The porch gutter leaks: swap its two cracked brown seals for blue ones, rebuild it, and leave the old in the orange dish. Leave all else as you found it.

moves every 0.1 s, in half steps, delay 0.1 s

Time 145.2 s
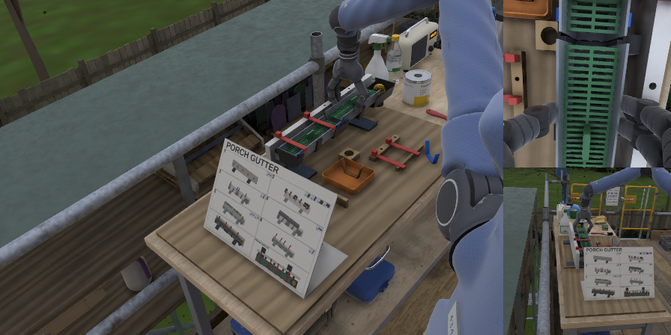C537 R560719614499600501430499571066t500456676i515545678m485545678e608587517

R463428468
R441446450e475478494
R427470440e474486498
R421486435e475498504
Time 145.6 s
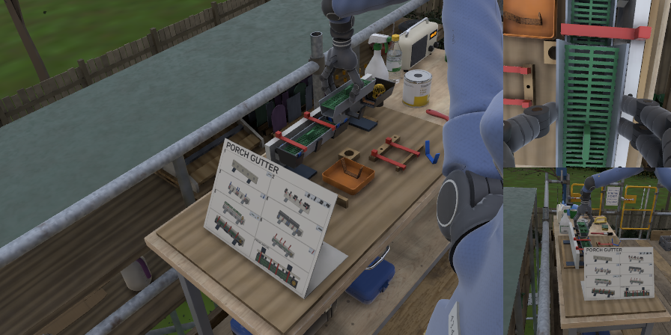C537 R551706607500600501430499571066t500456676i515545678m485545678e607579512

R420496432e476506508
R420496432e474508510
R420494432
R420494432
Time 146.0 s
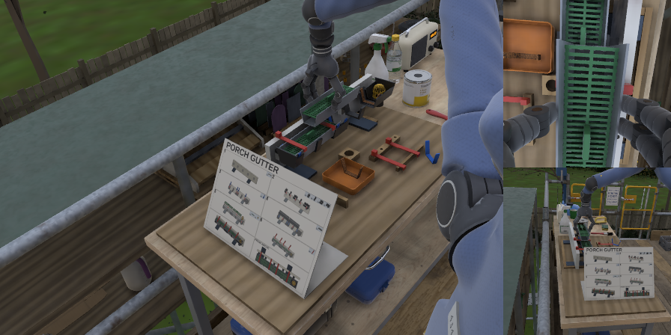C537 R534705593500600501430499571066t500456676i515545678m485545678e604576511

R418496432
R420496432
R423498435e459514514
R429498440e457514513
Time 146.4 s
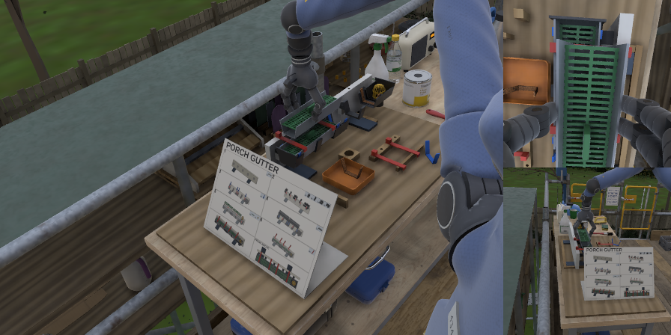C537 R516705579500600501430499571066t500456676i515545678m485545678e599577512

R448504455e465518515
R470508471e475520514
R488504486
hold
